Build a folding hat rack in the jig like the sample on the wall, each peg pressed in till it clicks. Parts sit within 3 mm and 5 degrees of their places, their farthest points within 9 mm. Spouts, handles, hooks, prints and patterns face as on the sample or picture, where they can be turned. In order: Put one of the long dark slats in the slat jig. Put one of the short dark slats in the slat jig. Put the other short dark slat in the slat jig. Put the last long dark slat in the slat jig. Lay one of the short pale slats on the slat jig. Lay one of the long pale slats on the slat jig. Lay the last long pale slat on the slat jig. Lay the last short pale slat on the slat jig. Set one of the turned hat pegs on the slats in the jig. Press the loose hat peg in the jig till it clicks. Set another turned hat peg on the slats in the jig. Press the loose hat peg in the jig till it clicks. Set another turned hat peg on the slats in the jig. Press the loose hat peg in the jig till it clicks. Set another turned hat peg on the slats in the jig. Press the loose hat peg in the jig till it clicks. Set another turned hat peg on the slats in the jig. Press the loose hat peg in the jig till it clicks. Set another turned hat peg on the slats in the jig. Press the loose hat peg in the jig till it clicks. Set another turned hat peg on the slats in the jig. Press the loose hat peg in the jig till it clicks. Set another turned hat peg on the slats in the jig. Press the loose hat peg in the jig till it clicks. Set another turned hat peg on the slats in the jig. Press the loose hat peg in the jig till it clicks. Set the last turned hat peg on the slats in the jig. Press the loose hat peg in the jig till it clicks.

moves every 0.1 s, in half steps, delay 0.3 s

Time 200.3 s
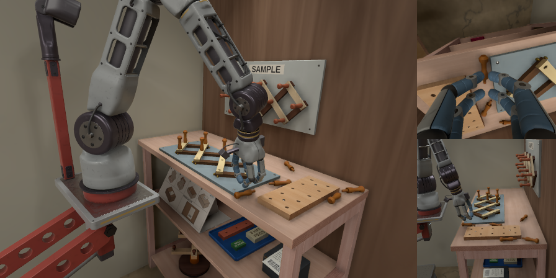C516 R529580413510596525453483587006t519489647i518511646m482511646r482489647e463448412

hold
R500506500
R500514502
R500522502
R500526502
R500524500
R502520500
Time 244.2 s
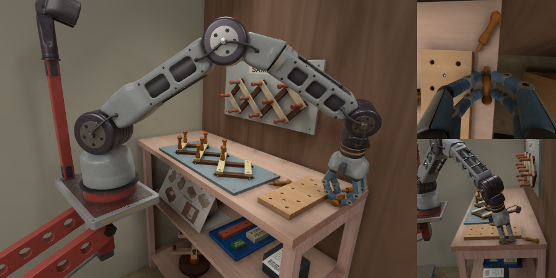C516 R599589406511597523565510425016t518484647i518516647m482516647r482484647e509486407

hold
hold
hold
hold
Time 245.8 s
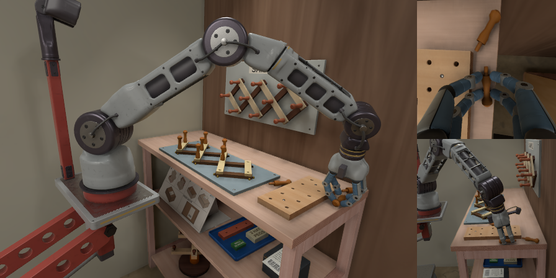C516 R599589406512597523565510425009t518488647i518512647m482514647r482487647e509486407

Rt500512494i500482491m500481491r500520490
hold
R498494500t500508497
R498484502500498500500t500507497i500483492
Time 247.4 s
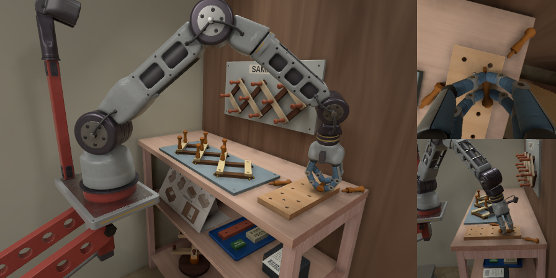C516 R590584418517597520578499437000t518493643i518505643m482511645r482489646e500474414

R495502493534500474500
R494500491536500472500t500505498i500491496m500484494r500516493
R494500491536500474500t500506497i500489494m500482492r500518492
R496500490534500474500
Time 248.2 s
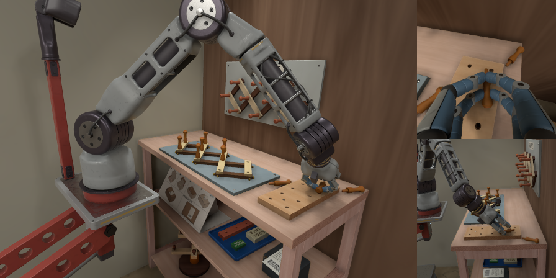C516 R588584417545569557578500438000t518493643i518505643m482512646r482489645e497473400

R500496500t500496501i500504501m500497499r500503499
R500492500t500496501i500504501r500503499
R498484500500502502500t500497501i500503501
R495478505499502506500t500503499i500495498m500489496r500511496
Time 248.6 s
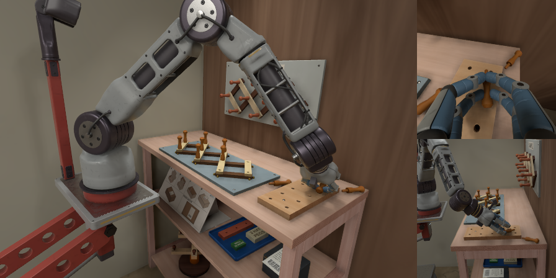C516 R588583417548564560578500438000t518492644i518506644m482513646r482489646e497474399

R486476516501506518500t500510496i500487494m500482492r500518492
R476478528503510532500t500510496i500486493m500481491r500519491
R464480540502516548500t500505498i500493497m500486494r500514494
R455484548499520559500t500497501i500504501m500496498r500504498
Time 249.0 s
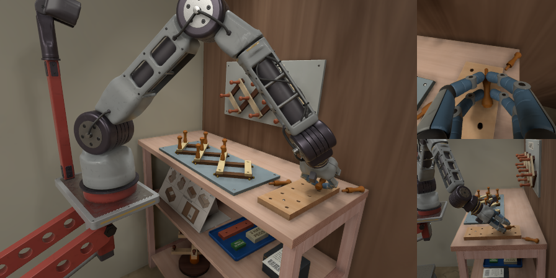C516 R587579418545567559576505436000t518492644i518505643m482512646r482489646e494471401

R450484555498524565500t500496501i500505502m500497499r500503499
R448486555495526568500
R446488557491528568500t500501500i500499500m500493498r500507498
R448488557488530567500t500506498i500491496m500486494r500514494
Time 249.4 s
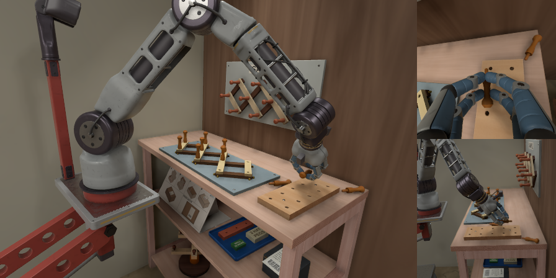C516 R577576428523581555558534426000t518490644i518507644m482513646r482488646e491466408

R448488557484530565500t500510496i500486493m500481491r500519491
R448490557482530564500i500488494
R448490557478530562500t500501499i500498499m500491496r500509496
R448490557476530563500t500496501i500505502m500497499r500503499
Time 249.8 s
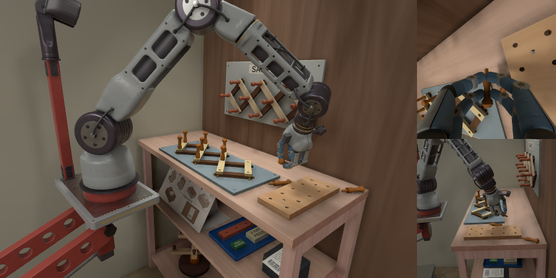C516 R565573440491588546520547414000t518492644i518504643m482512646r482489646e492466417

R446490557473530561500
R448492557469528560500
R454498552470524551500t500504499i500495498m500489496r500510496
R462504542474518543500t500509496i500487494m500482492r500517492
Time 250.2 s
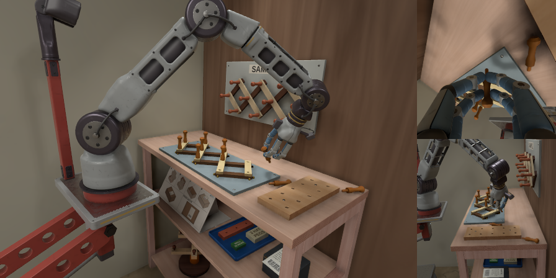C516 R554571451463585538484534407000t518490644i518506644m482513646r482489646e496469424

R472506529481512531500t500510496i500486493m500481491r500519491
R485512519489508518500t500505498i500493497m500486494r500514494
R493508507495504509500t500497502i500504502m500496499r500504499
Rt500496501i500505502m500497499r500503499
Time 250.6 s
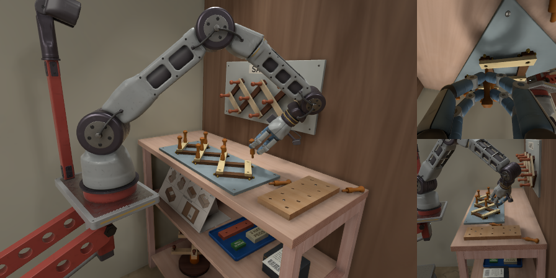C516 R544571462438573528461503408000t518493644i518504643m482512645r482489646e502477433

R500502500m500497499
Rt500500499i500499499m500493497r500507497
Rt500507498i500491496m500486494r500514494
Rt500510496i500486493m500481491r500519491
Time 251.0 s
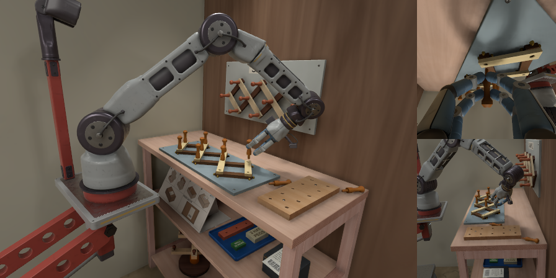C516 R543572463436572528460499409003t518489645i518508645m482513646r482488646e503478434

Rm500482492
Rt500501500i500498500m500491497r500509497
Rt500496501i500505502m500497499r500503499
Rt500496501
hold
R500504502502500502500t500504499i500495498m500490496r500511496
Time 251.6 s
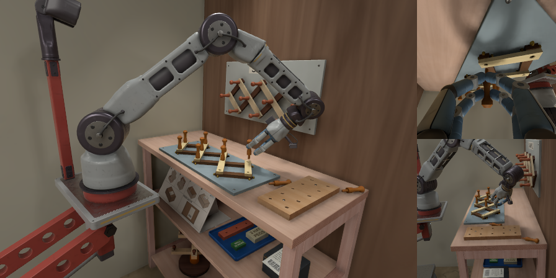C516 R543572463436572528460500408000t518491644i518505644m482513646r482489646e503478434

R500510502503500504500t500510496i500487494m500482492r500518492
R500516502503500506500t500510496i500486494m500481492r500519491
R500518500t500504498i500493497m500486494r500514493
R500518500t500497501i500504502m500496499r500504498
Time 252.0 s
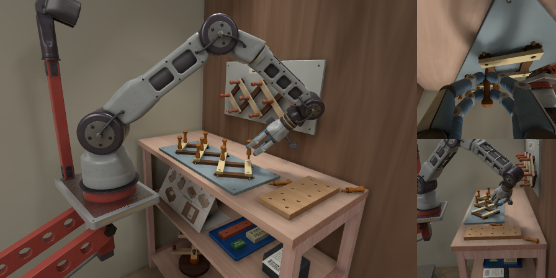C516 R543573463435570529460500408000t518492644i518505643m482513646r482489646e504479434

R500514500t500496501i500505502m500497499r500503499
R500514500
R500514500t500503499i500496498m500490496r500511496
R500510500t500509496i500488494m500483492r500518492
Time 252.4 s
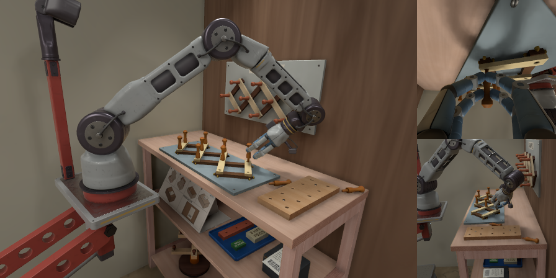C516 R543576463434569529460500408000t518490645i518506644m482513646r482488646e506482434

R500506500t500510496i500487493m500481491r500519491
R500504500t500504498i500493497m500486494r500514493
Rt500497502i500504502m500496499r500504499
Rt500496501i500505502m500497499r500503499
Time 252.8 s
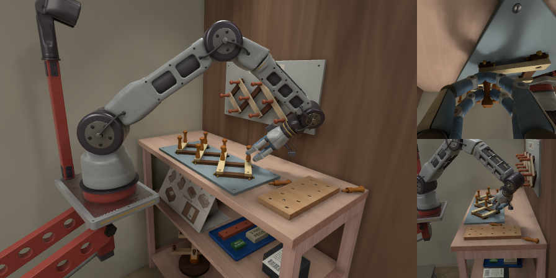C516 R543578463434569529460500408000t518493644i518504643m482512645r482489646e507483434

Rt500497501
Rt500503498i500496498m500490496r500510495
Rt500509496i500488494m500482492r500517492
Rt500510496i500486494m500481492r500518492
Rt500507497i500490495m500482492r500518492
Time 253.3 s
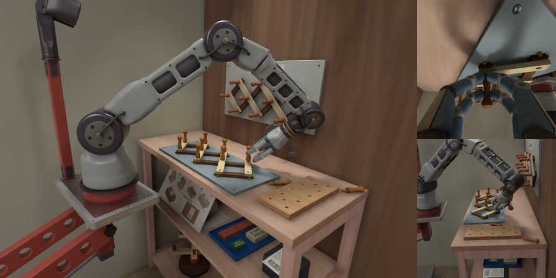C516 R543578463434569529460500408003t518489645i518508644m482513646r482488646e507483434

Rt500499500i500500501m500492497r500508497
Rt500495501i500505502m500497499r500503499
Ri500505502
Rt500498501m500497499
Rt500498501i500504501m500499499r500501499
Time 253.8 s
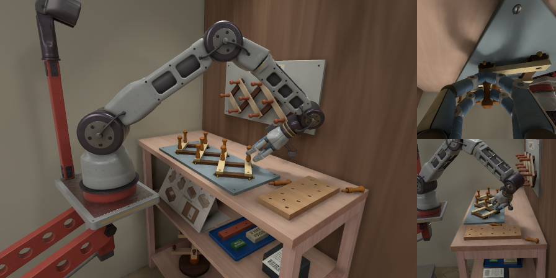C516 R543579463434569529460500408000t518491644i518505643m482512645r482489646e507483434

Rt500495501i500507501m500502500r500497500
Rt500493502i500510502m500505501r500494501
Rt500495501i500507501m500505501r500494501
hold
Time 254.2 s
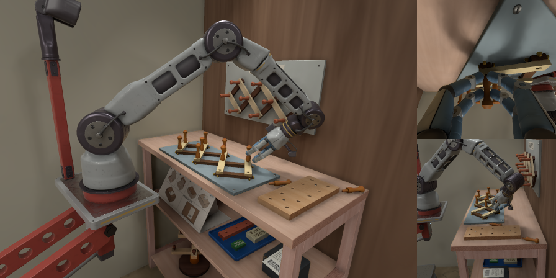C516 R543579463434569529460500408006t518488645i518510645m482514646r482488646e507483434

hold
Ri500501500
hold
hold
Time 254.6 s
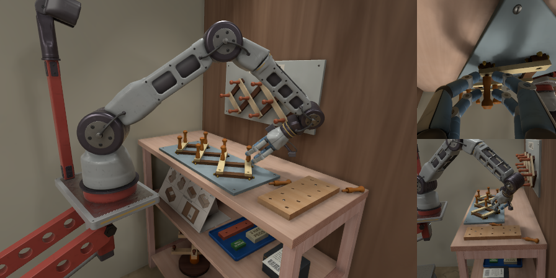C516 R543579463434569529460500408021t518482646i518518646m482519646r482482647e507483434

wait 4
R502500500
R511496494497500492500
R520492489494500485500
R524488488491500481500
R525490490491500481500
R515494494
hold
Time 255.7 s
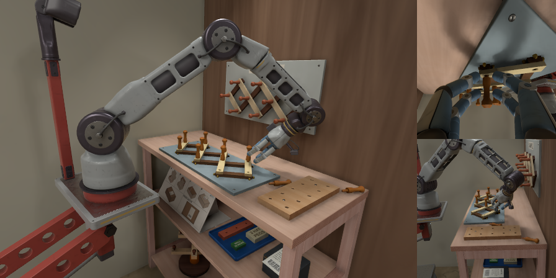C516 R546578461439575527460500408021t518482646i518518646m482519646r482482647e505480434

hold
hold
R500488500494500489500t500503500i500497500m500497500r500504500
R500474500490500477500t500504500i500495500m500495500r500505500
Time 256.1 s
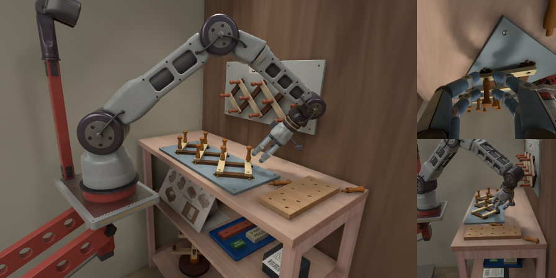C516 R549577460444579524460500408021t518482646i518518646m482519646r482482647e504479434

R498458502486500464500t500504500r500505500
R495452505481500454500t500504500i500495500m500495500r500505500
R479454509481500454500t500504500i500495500m500495500r500505500
R466472516484500462500t500504500i500495500m500495500r500505500
